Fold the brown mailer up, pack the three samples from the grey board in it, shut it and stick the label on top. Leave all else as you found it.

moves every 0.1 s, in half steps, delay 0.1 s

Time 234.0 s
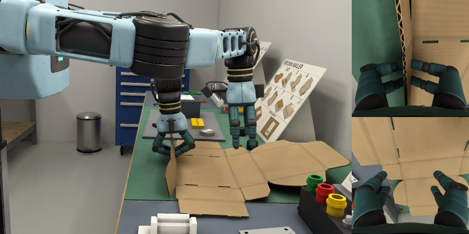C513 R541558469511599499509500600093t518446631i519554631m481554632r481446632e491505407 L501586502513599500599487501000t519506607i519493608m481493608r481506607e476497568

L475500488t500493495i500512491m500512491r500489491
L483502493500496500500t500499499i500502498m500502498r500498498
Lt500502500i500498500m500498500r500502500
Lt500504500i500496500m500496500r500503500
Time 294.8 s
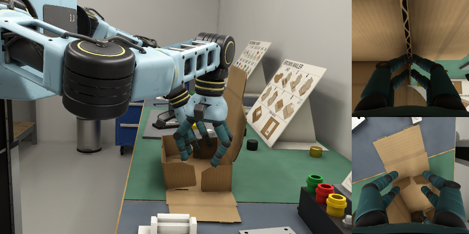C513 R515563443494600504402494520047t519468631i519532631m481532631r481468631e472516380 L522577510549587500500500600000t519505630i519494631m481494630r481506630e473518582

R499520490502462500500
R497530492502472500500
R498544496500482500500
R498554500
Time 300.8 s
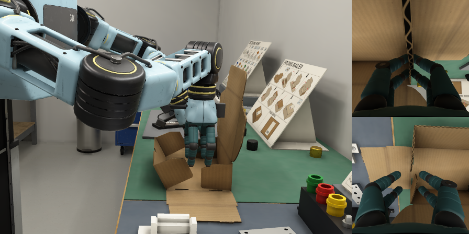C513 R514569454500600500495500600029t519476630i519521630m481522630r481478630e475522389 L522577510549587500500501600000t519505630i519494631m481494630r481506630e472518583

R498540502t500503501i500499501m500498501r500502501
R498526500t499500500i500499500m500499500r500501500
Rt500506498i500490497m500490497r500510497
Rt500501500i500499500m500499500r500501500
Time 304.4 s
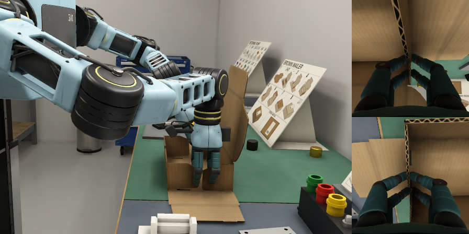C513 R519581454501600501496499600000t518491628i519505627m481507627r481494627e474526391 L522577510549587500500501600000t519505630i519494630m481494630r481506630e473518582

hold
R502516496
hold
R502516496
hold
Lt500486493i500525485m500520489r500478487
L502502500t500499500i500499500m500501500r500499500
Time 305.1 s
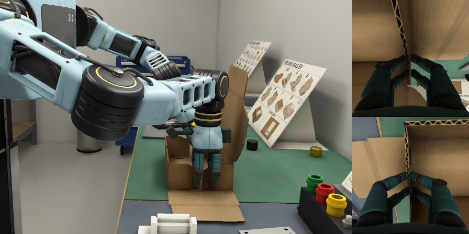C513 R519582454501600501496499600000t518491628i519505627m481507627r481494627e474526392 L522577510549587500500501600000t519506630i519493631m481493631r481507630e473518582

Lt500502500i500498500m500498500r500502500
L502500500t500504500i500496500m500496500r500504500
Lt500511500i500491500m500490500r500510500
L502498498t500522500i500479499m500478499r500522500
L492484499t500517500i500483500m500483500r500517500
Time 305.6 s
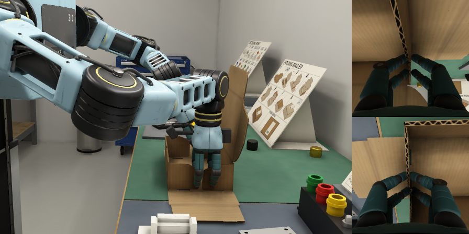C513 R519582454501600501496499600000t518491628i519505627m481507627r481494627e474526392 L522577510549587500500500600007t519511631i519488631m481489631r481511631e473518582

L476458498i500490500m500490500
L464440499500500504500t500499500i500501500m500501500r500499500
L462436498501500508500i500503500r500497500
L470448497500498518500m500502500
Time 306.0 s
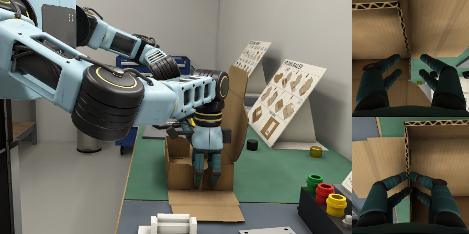C513 R519582454501600501496499600000t518491628i519505627m481507627r481494627e474526392 L519572510548587500500500600038t519527631i519473631m481473631r481527631e472517583

L480468496501496530500m500501500r500499500
L489484495500496540500
L495492494500496546500
L497498494498494546500
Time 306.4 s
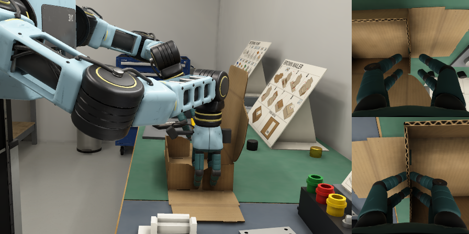C513 R519582454501600501496500600000t518491628i519505627m481507627r481494627e474526392 L514566510537593501498500600033t519525631i519476631m481476631r481524631e473514583

L497500494498494546500
L498506496498496542500t500498499i500504499m500504499r500497499
L498514496499498536500t500493498i500511497m500512497r500489497
L498526496499498526500t500496500i500504500m500504500r500496500
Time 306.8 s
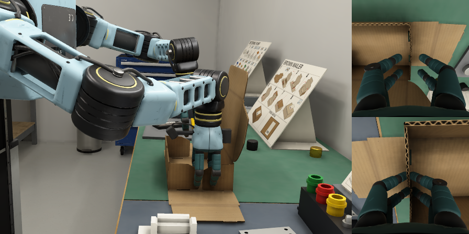C513 R519582454501600501496500600000t518491628i519505627m481507627r481494627e474526392 L513566510512599500495500600032t519524631i519476631m481476631r481524631e477514580

L500538496500498516500t500497501m500501501
L500548498t500498502i500501502m500501502r500499502
L500552498t500497501m500502501
L500546500t500497499i500504499m500505499r500496499
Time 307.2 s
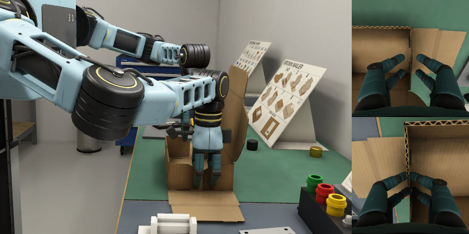C513 R519582454501600501496499600000t518491628i519505627m481507627r481494627e474526391 L513571509500600500495500600022t519519631i519481631m481481631r481519631e478516577

L500530498t500491497i500513495m500514495r500487496
Lt500499500i500501500m500501500r500499500
Lm500497501
Lt500498501i500500502m500500502r500499502
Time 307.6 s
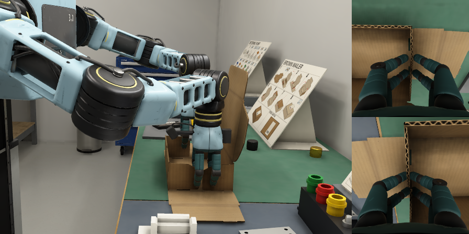C513 R519582454501600501496499600000t518491628i519505627m481507627r481494627e474526391 L513577509500600500494500600008t519513630i519489629m481490629r481511629e478518577

Lr500497501
Lt500496500i500504500
Lt500496500i500504500m500505500r500495500
Lt500496500i500504500m500505500r500495500
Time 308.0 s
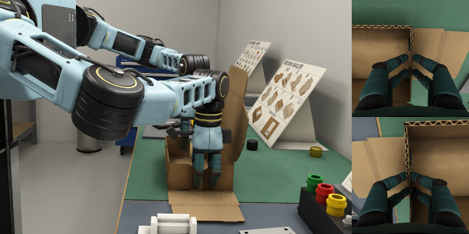C513 R519582454501600501496499600000t518491628i519505627m481507627r481494627e474526391 L513577509500600500494500600006t519511631i519489631m481490631r481511631e478518577

Lt500495500i500504500m500505500r500499500
Lt500495500i500504500m500504500
Lt500498499i500505498m500505498r500493497
Lt500492496i500514493m500514493r500482492
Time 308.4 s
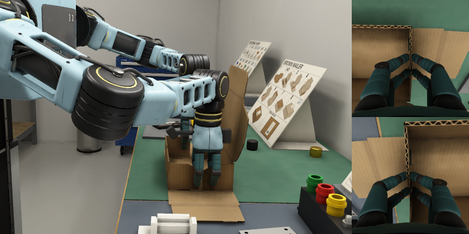C513 R519582454501600501496499600000t518491628i519505627m481507627r481494627e474526391 L513577509500600500494500600000t519508631i519491631m481493632r481510632e478518577

Lt500486492i500523487m500522487r500474486
Lt500485491i500524485m500523485r500474484
Li500523486r500475485
hold
hold
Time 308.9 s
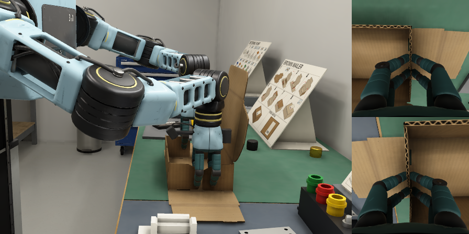C513 R519582454501600501496500600000t518491628i519505627m481507627r481494627e474526391 L513577509500600500494500600000t519507630i519493630m481495630r481508631e478518577

L500502498
L500506498
L500508498
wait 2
Rt500506498i500491496m500490496r500509496 Lt500483491i500526484m500526483r500472483
R500512496t500502499i500497499m500496499r500503499 L498506500t500481489i500529480m500529479r500469479
Rt500499500i500501500m500501500r500499500 Lm500530479r500468479
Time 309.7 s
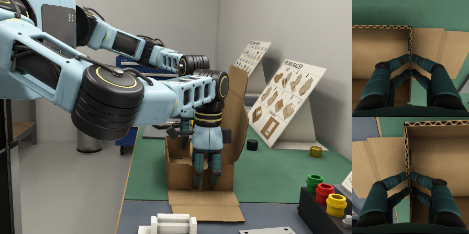C513 R519582454501600501496500600000t518490628i519505627m481508627r481493627e474526392 L513577510501600500494500600000t519506630i519494630m481495630r481508631e478519577

R500510496t500497500i500503500m500503500r500497500 L496504500500500500500
Rt500495500i500505500m500504500r500495500
R498494498t500480502i500524503m500520502r500479503
R498464500t500480503i500525504m500527503r500477504
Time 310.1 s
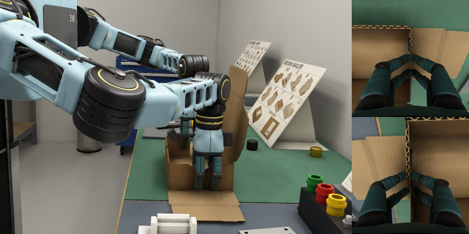C513 R519583454500600500496500600015t518482629i519513628m481515628r481486628e474527392 L513577510501600500494500600000t519506630i519494630m481495630r481507631e477519578

R498434500m500520503r500481503
R498410502t500493501i500511501m500509501r500489502
R497398506
R496392522
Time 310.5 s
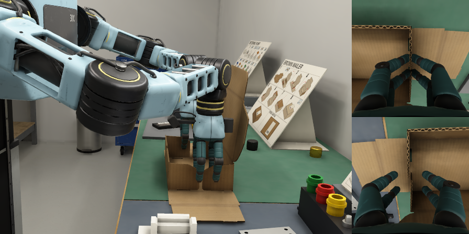C513 R519571454500600500496500600050t518467631i519532631m481533631r481468631e476522391 L513577510501600500494500600000t519506630i519494630m481495630r481507631e477518578

R496388541m500501500r500498500
R495384557i500501500e535442549
R496382563e535424551
R493386555e530406541
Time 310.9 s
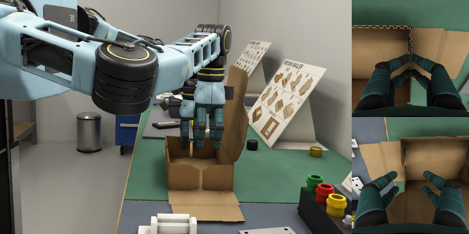C513 R519553461500600500496500600051t518466631i519534631m481534631r481466631e481514397 L513577510501600500494500600000t519506630i519494630m481495630r481507631e477518578

R490394541e521398526
R483408516502500500500e510406503
R479420492504500500500e496416478 L498504498
R472434461506500501500e483434449
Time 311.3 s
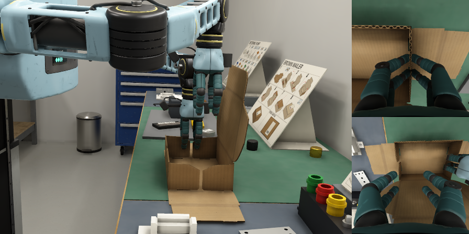C513 R517537466501600501496499600051t518466631i519534631m481534631r481466631e483498399 L513577510501600500494500600000t519506630i519494630m481495630r481507631e477518578

R467446433506500501500e471446424
R463460405508500501500e456466402
R459470387508500501500
R458480377510500501500
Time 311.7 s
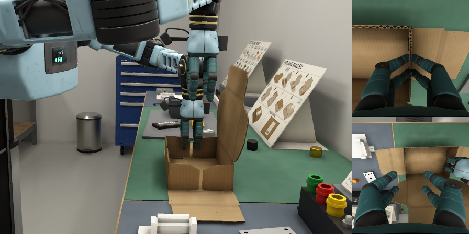C513 R512530454501600505496495600051t518466631i519534631m481534631r481466631e477491385 L513577510501600500494500600000t519506630i519494630m481495630r481507631e477519578

R462486375512500503500
R468496380514500503500
R477506388518500502500 L496504500498500500500
R486516397522498502500 L497504506486500499500
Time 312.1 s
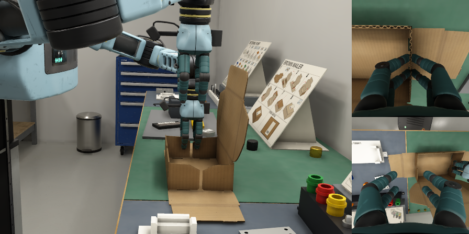C513 R507528438500599512496488599051t518466631i519534631m481534631r481466631e468493371 L513577509501600500494500600000t519506630i519494630m481495630r481507631e477519578

R497526404526498501500 L495506513472500499500
R506536413530498503500 L496506520460500500500
R515544424534500503500 L496506524454500498500
R524554433538500502500 L497508526452500499500i500530479m500531478
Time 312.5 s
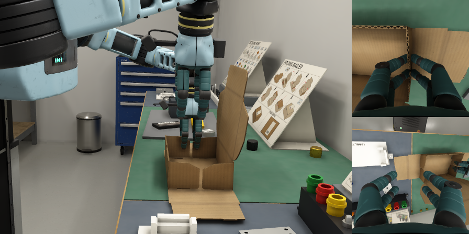C513 R507532423499596527495473596051t518466631i519534631m481534631r481466631e454498359 L513577510502599485495515599000t519506629i519494630m481494631r481507630e473518583

R532564441542500502500 L496510524452500499500
R537570446546500502500 L496510524452500499500
R541574450546500502500 L496512524452500499500
R544576452548500499500 L496514524452500499500
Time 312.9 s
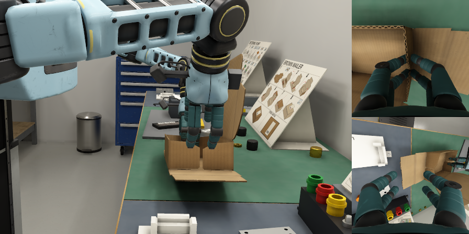C513 R513544413497585552496448585051t518466631i519534631m481534631r481466631e445505354 L512578514503590457495543590000t519506629i519493630m481493631r481506630e460515593

R542576458544500500500 L496514524454500498500m500533477r500471481
R528570495532500499500 L498512520466498497500
R514562537518500500500 L499510512
R501552568
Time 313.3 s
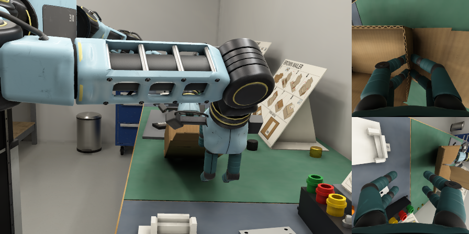C513 R518555410496573568496431573051t518466631i519534631m481534631r481466631e446511356 L512579516504580440496561579000t519506629i519493630m481493631r481505630e453513596

R495542577
R496520563498500498500 L498504502504500502500
R496494547494500499500 L498504500508500501500
R497474530492500499500 L498502498512500503500
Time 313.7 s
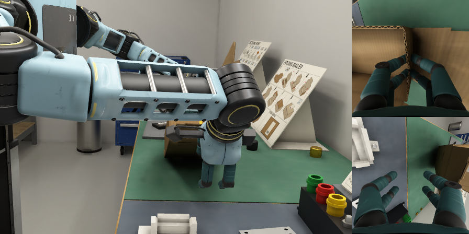C513 R518560420496573569496431572051t518466631i519534631m481534631r481466631e448513357 L512579516504579439496561579000t519506629i519493630m481493631r481505630e453513596

R496466522492502499500 L500502496516500502500
R498470520492502499500 L499500494522500504500
R496478522492500499500 L499500490526500501500
R499488526490500499500 L499498486530500503500t499482490m500533475r500472481
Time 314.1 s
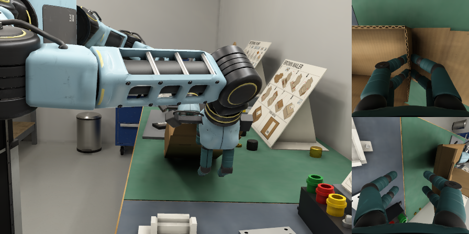C513 R518555424497576565496435576051t518466631i519534631m481534631r481466631e449511357 L512578515503586448496552586000t519506629i519494630m481493631r481506630e456514595

R497500528490500501500 L498498484532500503500
R497510530490500501500 L498498482536500503500
R497516532490500499500 L500498480540500502500
R497520532492500499500 L500500478546500500500
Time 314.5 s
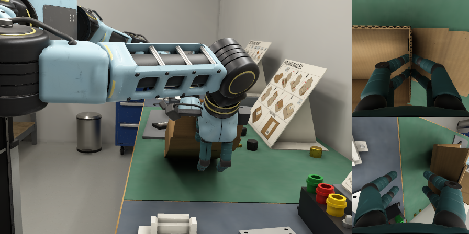C513 R518556428497579561496439579051t518466631i519534631m481534631r481466631e452511359 L512578514502594465495535594000t518506630i519494630m481494630r481507631e462516591

R497520532492500499500 L500500476548498497500
R497518528i500501500m500500501 L500502476552498493500
R497514526494500499500 L500504476551498491500t500482490m500531478r500469480
R497510528492500499500 L500506476549500489500
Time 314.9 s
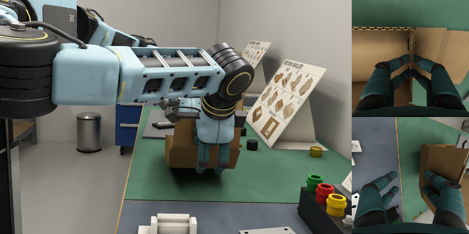C513 R517559433497582558496442582051t518466631i519534631m481534631r481466631e454512361 L513578511505599491495509599000t518507630i519494630m481495630r481507631e472519582

R497506534488500499500 L500506478543500490500e558508432
R497498549478500498500 L501506486531500491500
R496492563468500499500m500501500 L499504492520500494500i500528481r500468479
R497490553472500499500
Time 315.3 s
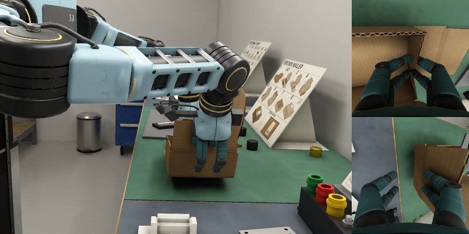C513 R517559439498587549495451587051t518466631i519534631m481533632r481466631e459511364 L513578508509599510495490599000t518508630i519495629m481495629r481508631e480520574

R497494534
hold
Ri500502501m500502499
hold
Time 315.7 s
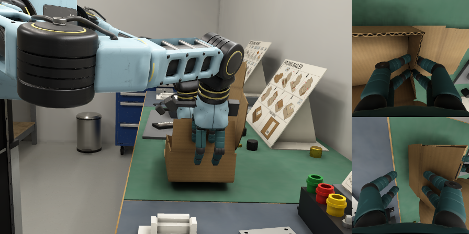C513 R517559443498591542495458590051t518466631i519534631m481533631r481466631e463510367 L513578508510599511495489599000t518508630i519495629m481495629r481508631e480520573

hold
Ri500502500 L498506502
Rm500500501 L498508500502500500500
L500510498508500499500t501480489i500527482m500530479r500468478
L499510494514500499500
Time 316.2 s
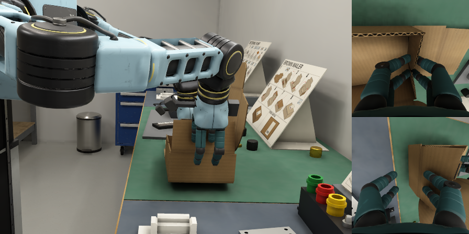C513 R517559443498591542495458590052t518466631i519534631m481534631r481466631e463510367 L513578508510599512495489599000t518508630i519495629m481495629r481508631e480520573

L501510492518498500500
L501510492520498500500
hold
hold
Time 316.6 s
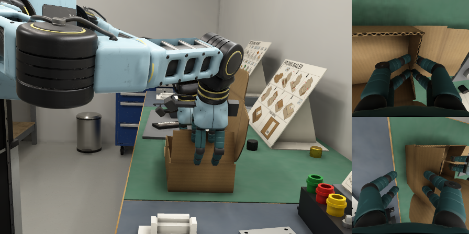C513 R517559443498591542495458590052t518466631i519534631m481534632r481466631e463510367 L513578507509597521494479598000t519508630i519495629m481495629r481508631e484521567

hold
hold
L500506502500500504500
Ri500501499m500500499 L500504502501500508500
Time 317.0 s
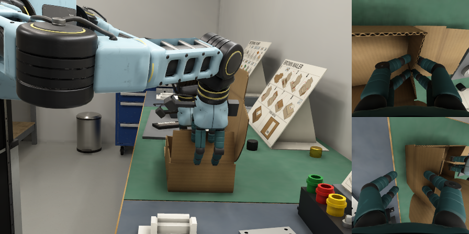C513 R517559443498591542495458590052t518466631i519534631m481534632r481466631e463510367 L513578507509597523494478597000t519508630i519495629m481495629r481508631e484521567

L500502502501500512500
L498500502499500514500i500527483r500467477
hold
L498500500
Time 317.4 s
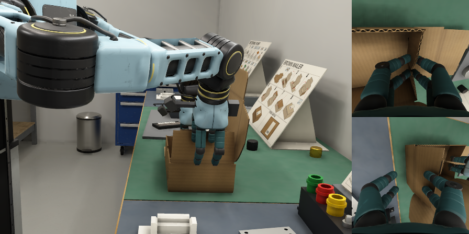C513 R517559443498591542495458590052t518466631i519534630m481534631r481466631e463510367 L513578507503597523496477597000t519508630i519495629m481495629r481508631e485521566

hold
Ri500501501
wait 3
Ri500502500 L498500500502500502500
L498498500m500529480
hold
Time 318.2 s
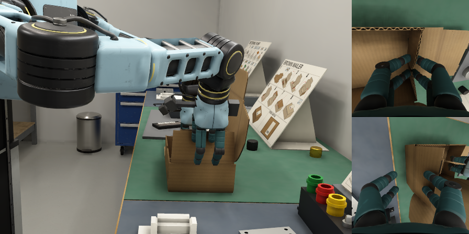C513 R517559443498591542495458590052t518466631i519534631m481534631r481466631e463510367 L513578507501597523496477597000t519508630i519495629m481495629r481508631e485520566

L498498500500500502500
hold
L498498500
hold
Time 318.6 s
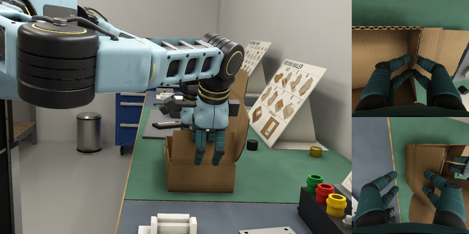C513 R517559443498591542495458590052t518466631i519534631m481534631r481466631e463510367 L513577507500597523496477597000t519508630i519495629m481495630r481508631e485520566

hold
R496508522498500498500 L498498500500500498500t500478487i500528481m500531478r500465474
R496518545496500498500 L498498500502500496500
R496530563490500499500 L498498500501500494500
R496538567482500500500 L498498500501500492500i500529481r500465473
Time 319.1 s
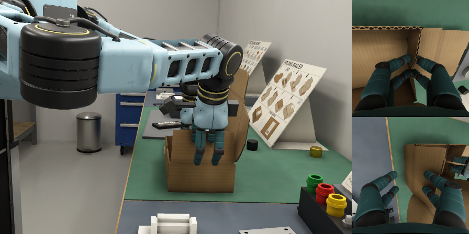C513 R517560447498591541495459591052t518466631i519534631m481534631r481466631e465511370 L513577507501597523496477597000t519508630i519495629m481495630r481508631e485520566

R496546559476500498500i500502501
R498550546472500497500t500501500i500501501r500501500
R501544530474500497500t500506499i500492499m500492499r500508499
R508536517476502496500t500512498i500483497m500482497r500518497
